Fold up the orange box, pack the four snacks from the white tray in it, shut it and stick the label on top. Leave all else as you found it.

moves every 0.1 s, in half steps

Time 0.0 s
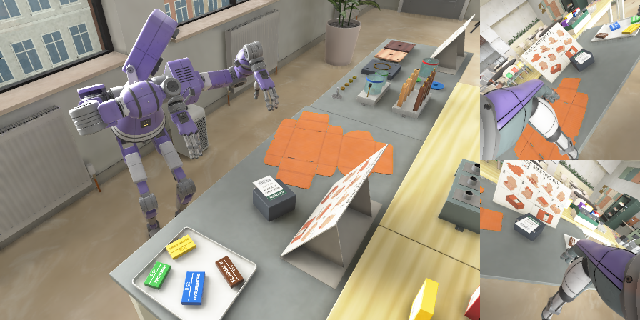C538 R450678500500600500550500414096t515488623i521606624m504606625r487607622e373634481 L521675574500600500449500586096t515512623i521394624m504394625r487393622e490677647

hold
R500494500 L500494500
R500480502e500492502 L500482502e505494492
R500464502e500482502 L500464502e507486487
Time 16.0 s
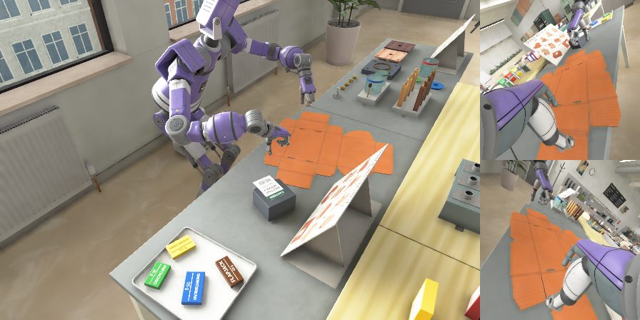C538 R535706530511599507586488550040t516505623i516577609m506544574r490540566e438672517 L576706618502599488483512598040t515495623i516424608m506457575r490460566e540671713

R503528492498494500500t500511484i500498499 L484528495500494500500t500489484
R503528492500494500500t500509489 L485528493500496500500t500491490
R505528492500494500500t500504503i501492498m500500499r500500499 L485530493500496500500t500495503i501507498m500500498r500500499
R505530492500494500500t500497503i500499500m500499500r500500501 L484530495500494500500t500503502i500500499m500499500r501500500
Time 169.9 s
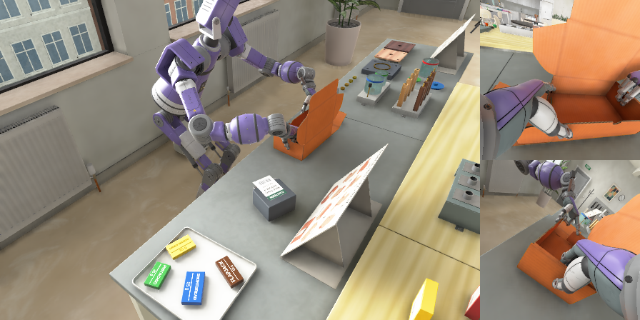C538 R549714546511599509562486577007t515536625i524558625m506557626r490540559e458675523 L577710601456572447417491556096t517483627i523372612m502362613r490460566e535689700

R498540500499500510500
hold
R496534500
R496526500
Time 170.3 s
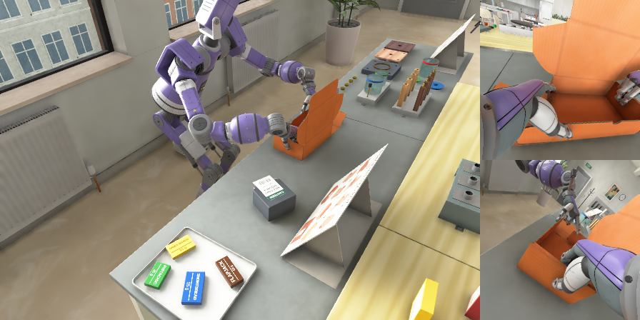C538 R549714546511599508562487577007t515535625i524558625m506557626r490540558e458675523 L577710601456572447417490556096t517483627i523371612m502362613r490460566e536689700

R496518500503500508500
R498512500
R498508500
R498506500
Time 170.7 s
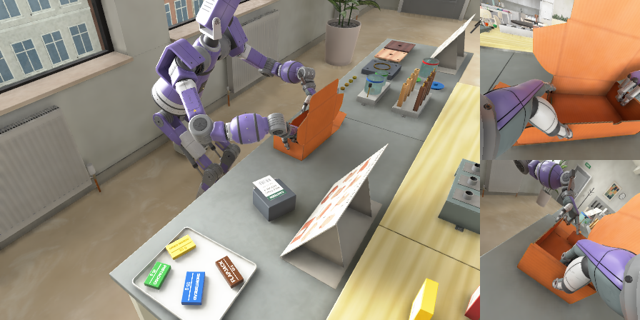C538 R549714546510599508563487577007t515536625i524558625m506558626r490540560e459675522 L577710601456572447417491556096t517483627i523371612m502362613r490460566e535689700

R498506500502498504500
hold
hold
R500504502502502502500t500501499m500499499 Lt500498500i500501501m506513508
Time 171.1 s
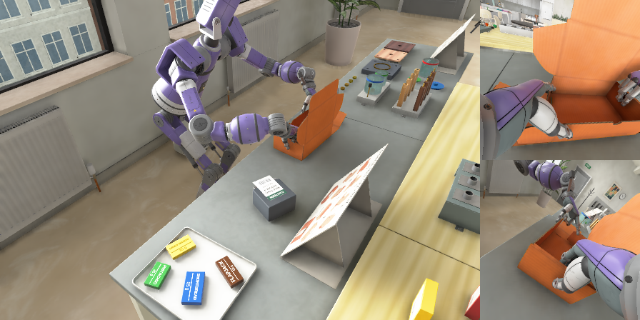C538 R548714546509599509562487577008t515536625i524559626m506558626r490540561e459675522 L578710601456572447417491556096t517483627i523371612m502362613r490460566e535689700

R500500502502504502500t500501500i500499500r500500501 Lt500499500i500500501m502504503
R500498502502504502500t500499500i500501500m500501500r500500499 Lt500501500i499499499m499500500
R500492502502506500500t500499500i500502500m500502500r500500499e495492493 Lt500501500i498497498m499499499
R500484502t500498500i500503500m500503500 L502500500t499523497i498509506m503522510
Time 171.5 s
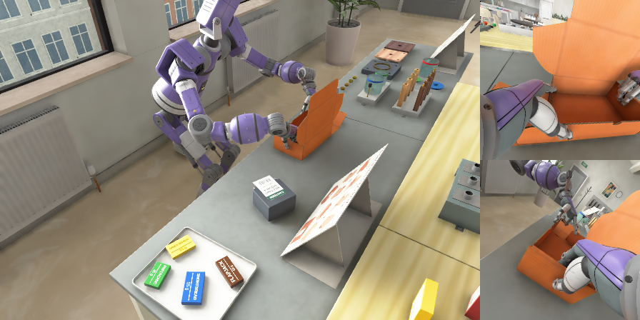C538 R548713546509599510565486575009t515534625i524559626m506559626r490540562e458674522 L578711601455572447418490556096t516484627i525374613m502362614r490460566e535689700

R502472502t500498500i500503500m500503500 L506494499498502504500t499521497i499522511m504533512
R505456510498502504500t500495500i500506500m500506500r500500501 L516482497493504507500t499512499i499522511m504534512r500500498
R512442521498504504500t500489499i500510500m500510500r500500503 L526472498491504509500t499509498i498514505m503526506r499500500
R527450536495506506500t500484498i500514500m500514500 L532462501491508509500i498505502m504521503r500500501
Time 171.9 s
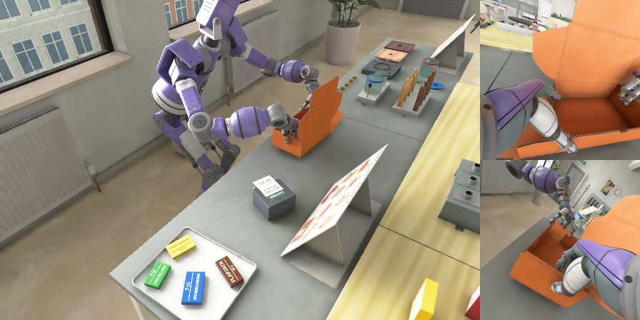C538 R550704548508599509567488573024t515526625i524566626m506565626r490540562e459670521 L581707601451568445419489558096t515505625i525398626m502389624r490460565e537688698

R540472550493508505500t501480498i500516500m500516500r500500503 L532458505491512507500t500505499i497502501m504517502r500500501
R543510554493510507500t501477497i500517500m500517500 L523464516494516499500i498500500m504512500
R540546548493510507500t501482498i500511500 L512474527497520488500t500501500i499499500m502503500
R527576531493510505500t500496501r500500501 L503482534502524480500t500499500i501497499m500495500
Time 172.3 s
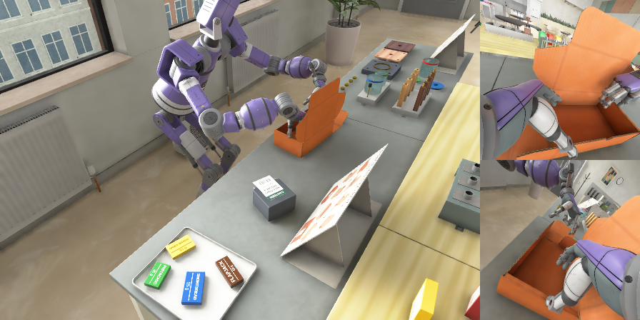C538 R558703558504600504572495569071t516499622i524585626m507585626r490540565e470670525 L585699604446566448426492567090t515509624i523402627m507406625r490460566e541684695

R513600517493508505500t500507502e508532521 L497488538504526478500m499492500
R503624508497506506500t501514503e494542518 L497494536506526476500
R509506493504500496500t503513503i499503500m500503500 L510510481499490510500
Rt502515502
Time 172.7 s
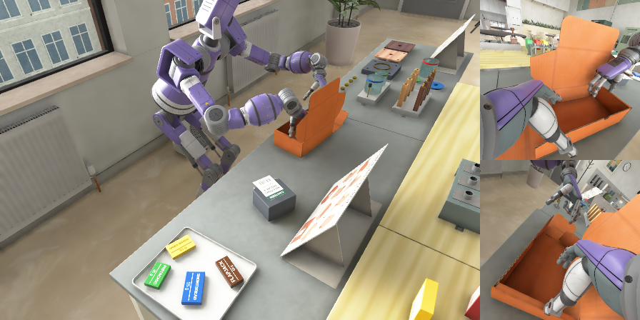C538 R560704559498600496575504566076t515497624i524587626m507587626r490540566e474668527 L585698609448572454433498574094t515508624i524401626m506398625r490460566e542682697

Rt501514501 Lm500499500
Rt501512501i500501500 L502498500
Rt501512501
R500512500t502513501
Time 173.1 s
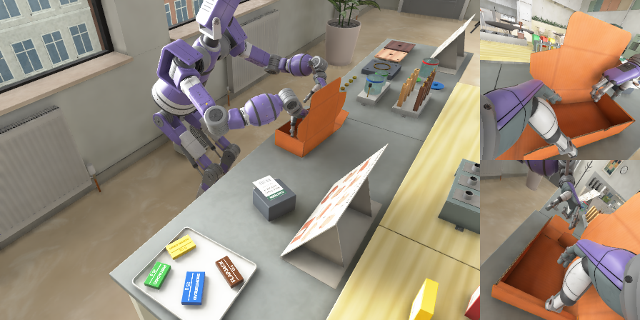C538 R561703559501600498575501566074t514500624i523589626m507590626r490540566e474668527 L585698607446569452430495571094t515508624i524401626m506398625r490460566e542683696

R500512500t502513500
R498508500t502514500
R498508498t502515500
R498506496
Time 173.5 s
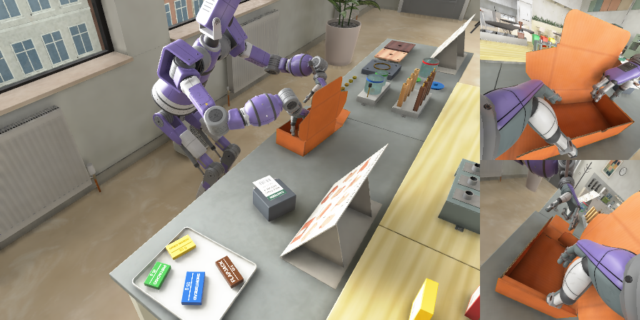C538 R561703560501600499575500566066t516508624i523589626m507590626r490540566e473668527 L585698607446569452430495571094t515508624i524401626m506398625r490460566e542683696

Rt500505500
Rt500503501
Rt499501501 B500503496
Rt499500501 B499510490
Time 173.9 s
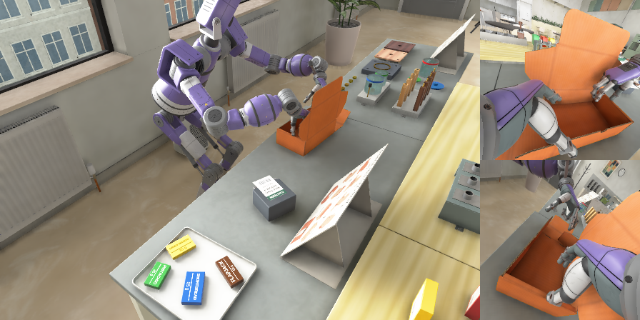C538 R560703559502600499575499566064t517511625i523589626m507590626r490540566e473668527 L585698606446569452430495571094t515508624i524401626m506398625r490460566e542683696

Rt499498500 B499517483
Rt499495500 B499523477
Rt500494500 B499529472
Rt502494500 B499533469
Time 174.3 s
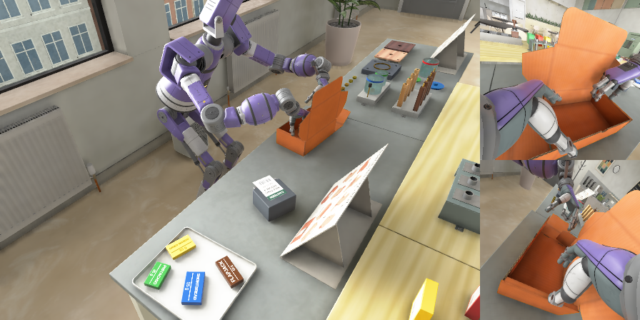C538 R559703560502600500579499561065t513509625i523589626m507590626r490540566e469669533 L587699605443569456435495576094t515508624i524401626m506398625r490460566e550683698

Rt502494500 B499533468
Rt503495499 B499532468
R498504498 B499530470
Rt502497499 B499526474
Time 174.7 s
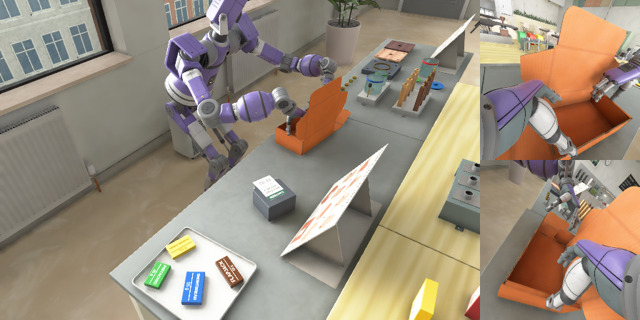C538 R557703561502600499585499553072t515503624i523589626m507590626r490540566e465669543 L590699604439569461442495582094t515508624i524401626m506398625r490460566e561683699

B499521479
Rt501500500 B499514486
B500507493
Rt500502501
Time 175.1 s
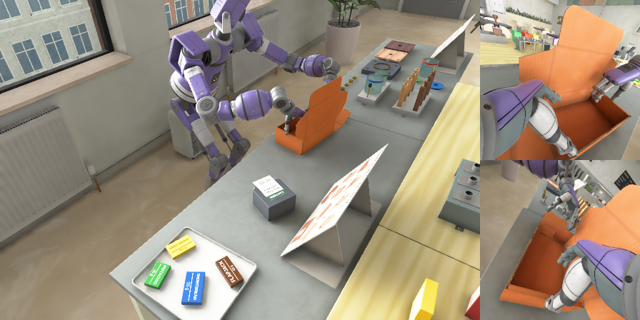C538 R557703562502600499587499550073t516501624i523589626m507590626r490540566e464669548 L591699603437569464446495584094t515508624i524401626m506398625r490460566e567683700

hold
Rt499502501
Rt499502500
hold
Rt499502500
